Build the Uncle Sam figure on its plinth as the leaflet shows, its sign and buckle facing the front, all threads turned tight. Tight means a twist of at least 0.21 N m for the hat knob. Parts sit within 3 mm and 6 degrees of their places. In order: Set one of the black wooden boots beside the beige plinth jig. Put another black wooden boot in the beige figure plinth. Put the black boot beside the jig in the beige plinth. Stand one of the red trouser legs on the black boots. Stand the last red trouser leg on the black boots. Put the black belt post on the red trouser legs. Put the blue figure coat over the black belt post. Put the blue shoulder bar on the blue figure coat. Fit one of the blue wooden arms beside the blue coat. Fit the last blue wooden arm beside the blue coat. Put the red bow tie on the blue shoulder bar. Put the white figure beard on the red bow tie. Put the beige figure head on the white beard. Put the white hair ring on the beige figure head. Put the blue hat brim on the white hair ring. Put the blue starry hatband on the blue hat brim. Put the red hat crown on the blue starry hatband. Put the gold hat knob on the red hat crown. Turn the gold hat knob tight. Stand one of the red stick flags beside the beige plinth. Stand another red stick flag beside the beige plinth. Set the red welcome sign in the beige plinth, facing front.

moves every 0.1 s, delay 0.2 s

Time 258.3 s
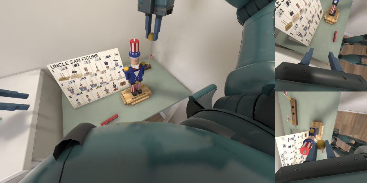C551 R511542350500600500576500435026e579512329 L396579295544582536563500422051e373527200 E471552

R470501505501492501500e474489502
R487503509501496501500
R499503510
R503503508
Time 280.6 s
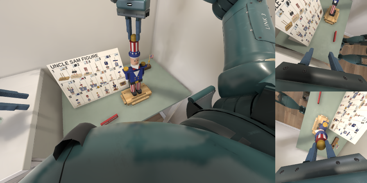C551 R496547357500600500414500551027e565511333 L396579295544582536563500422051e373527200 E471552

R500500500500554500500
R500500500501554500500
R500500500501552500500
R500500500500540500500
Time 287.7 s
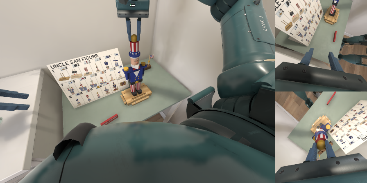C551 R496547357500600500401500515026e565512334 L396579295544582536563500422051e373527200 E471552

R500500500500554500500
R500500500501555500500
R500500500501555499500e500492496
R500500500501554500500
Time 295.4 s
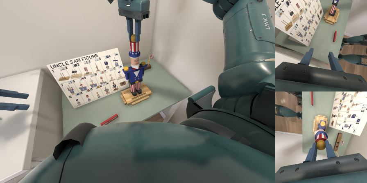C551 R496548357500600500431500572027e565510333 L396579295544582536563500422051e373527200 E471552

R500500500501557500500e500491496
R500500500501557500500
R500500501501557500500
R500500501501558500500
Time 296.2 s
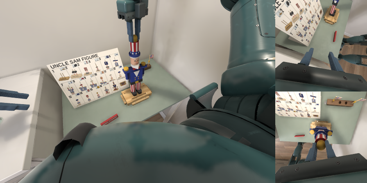C551 R496548357500600500577500564027e565505330 L396579295544582536563500422051e373527200 E471552

R501500500500520499500
R501500501500519500500
R500500500500518499500
R500500500501518499500
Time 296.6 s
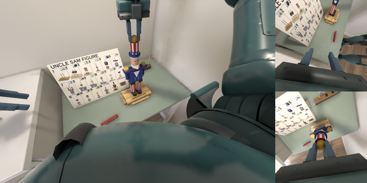C551 R496548357500600500596500528027e565503329 L396579295544582536563500422051e373527200 E471552

R500500500501519499500
R501500500500519500500
R500500500500519500500
R500500500500516499500e498494497
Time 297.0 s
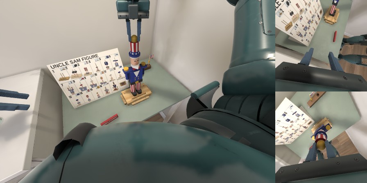C551 R496548357501600500600499501027e565502329 L396579295544582536563500422051e373527200 E471552

R500500500500512499500
R500500500500499500500
hold
hold
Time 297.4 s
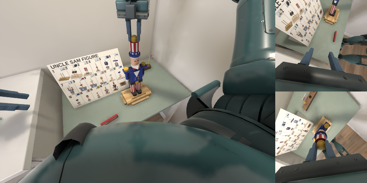C551 R496548357501600500598499479027e565500328 L396579295544582536563500422051e373527200 E471552

hold
hold
R500500500500507500500
R500500500500514500500
R500500500500517500500
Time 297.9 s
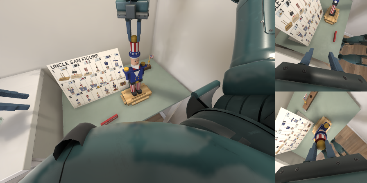C551 R496548357501600500599499483027e565501328 L396579295544582536563500422051e373527200 E471552

R500500500500517500500
R500500500500511500500
hold
hold
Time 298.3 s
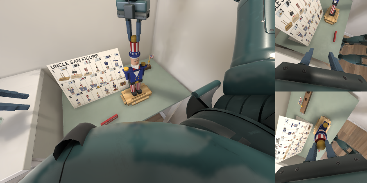C551 R496548357500600500593500463027e565500328 L396579295544582536563500422051e373527200 E471552

R500500500500506500500
R500500500500511500500
R500500500500513500500
R500500500500512500500
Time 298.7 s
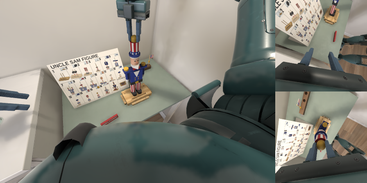C551 R496548357500600500590500457027e565500328 L396579295544582536563500422051e373527200 E471552

R500500500500508500500
hold
hold
R500500500500506500500
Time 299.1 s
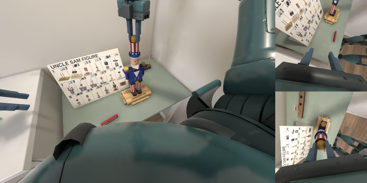C551 R496548357500600500583500444026e565499327 L396579295544582536563500422051e373527200 E471552

R500500500500511500500
R500500500500513500500
R500500500500513499500
hold
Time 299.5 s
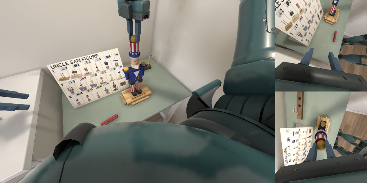C551 R496548357500600500578500438026e565499327 L396579295544582536563500422051e373527200 E471552

R500500500500504500500
hold
hold
R500500500500497500500
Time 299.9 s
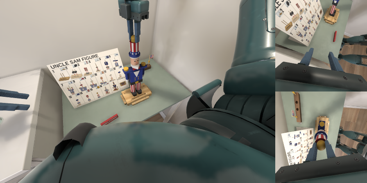C551 R496548357501600500571499430026e565499327 L396579295544582536563500422051e373527200 E471552

R500500500500494500500
hold
hold
hold
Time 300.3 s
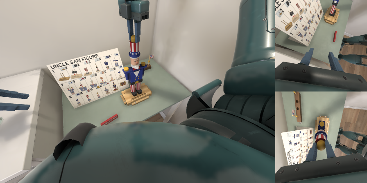C551 R496548357500600500573500432026e565499327 L396579295544582536563500422051e373527200 E471552

R500500500500499500512
hold
hold
hold
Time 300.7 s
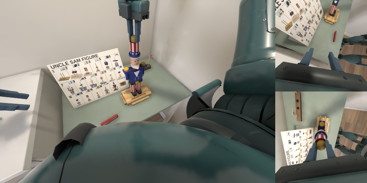C551 R496548357500600500575500433031e565499327 L396579295544582536563500422051e373527200 E471552

R500495500
R500487500
R500480500
R500476501
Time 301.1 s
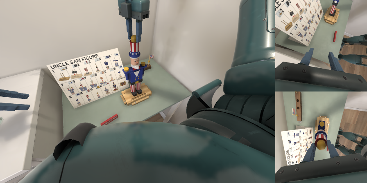C551 R496547357500600500575499434038e565499327 L396579295544582536563500422051e373527200 E471552

R503479505502496499500
R508486511504491497500
R513495520507485495504
R518503529509481494500
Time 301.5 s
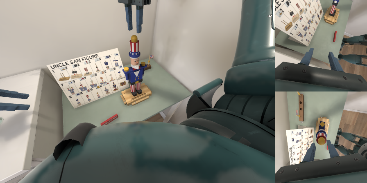C551 R497538359501600502577500437038e563496326 L396579295544582536563500422051e373527200 E471552

R520509536510479493500
R519513538511479494500
R517516539512480495500e511508502
R516519539513481496500e514509501
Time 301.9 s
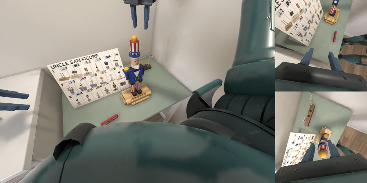C551 R504539371508598516592499460042e564497326 L396579295544582536563500422051e373527200 E471552

R515520538513481497500
R514522538513481498500
R513525538513482499500
R512527537513483500500
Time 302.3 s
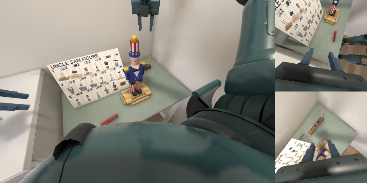C551 R510547388505594535599500487042e570502327 L396579295544582536563500422051e373527200 E471552

R512529535513483501500
R512531533514484502500
R511534531514485502500
R510536530514486503500e519530501
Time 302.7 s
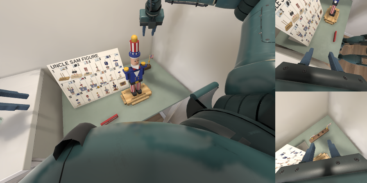C551 R515559403494585552599500512042e578510329 L396579295544582536563500422051e373527200 E471552

R511538527513487503500
R512541524513488504500
R512544520512489505500
R513546517512491505500
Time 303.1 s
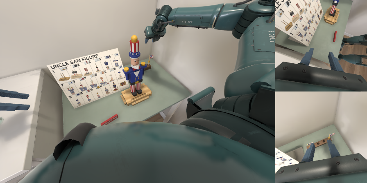C551 R520574415479574565595499531042e585522329 L396579295544582536563500422051e373527200 E471552

R513548513511493505500
R513551508510495505500
R514553502507498504500
R516554498504501502500
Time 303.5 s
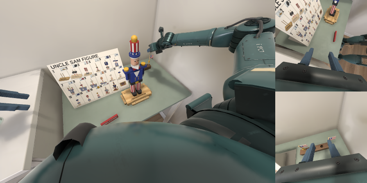C551 R525594422466560572590500543042e590533329 L396579295544582536563500422051e373527200 E471552

R514549497503503501500
R511543497502505500500
R505533503501505500500e493530499
R498521514500503500500e485523504
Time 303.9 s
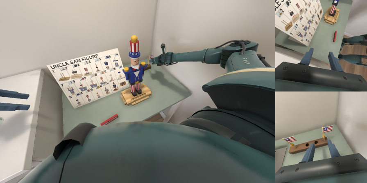C551 R531615421466555576591500541042e591548327 L396579295544582536563500422051e373527200 E471552

R494513520500502500500e479516509
R492508520e478511510
R494505514e484507506
R497502507e492504503
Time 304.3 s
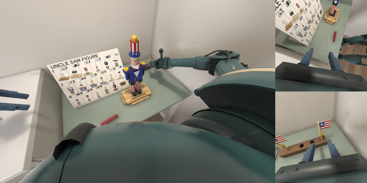C551 R530624427469555578593500537042e586558328 L396579295544582536563500422051e373527200 E471552

hold
hold
hold
R498502508500502500500
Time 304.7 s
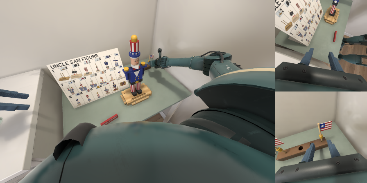C551 R528625429469555578593500537042e581560330 L396579295544582536563500422051e373527200 E471552

R496505515499503500500e481507506
R493507519499503500500e474507508
R494507518e472504509
R495504515e475500508
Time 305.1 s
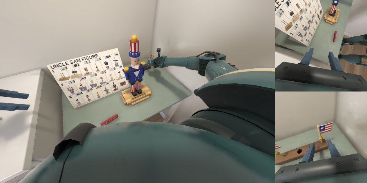C551 R527626433471555578594501534042e577561332 L396579295544582536563500422051e373527200 E471552

R497502511e480498506
R497502507e485498504
R498501506e489499503
Re494499502
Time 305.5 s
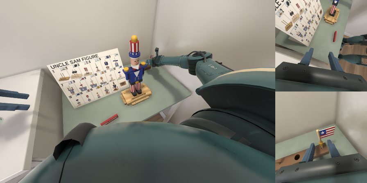C551 R525628439472555578594501533042e567562335 L396579295544582536563500422051e373527200 E471552

hold
hold
R500500500500501500460
R499500500500501500460
